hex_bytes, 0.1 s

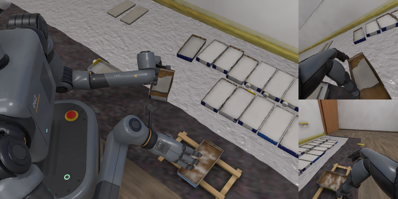R 114 869 513, 46 80 38, 73 -10 -67, 96, tips 17 -13 122, 29 106 123, 6 107 125, -18 107 121. L 36 1000 1002, 9 99 5, -13 6 -99, 96, tips 17 13 122, 29 -103 125, 6 -107 125, -13 -40 66. Camera 1095, 0 77 64, 100 0 0

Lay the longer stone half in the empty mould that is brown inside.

8008008008008008000008008008008008008008008008008008008007CC82771D8A68CC804000800800800800800800800800800800800800
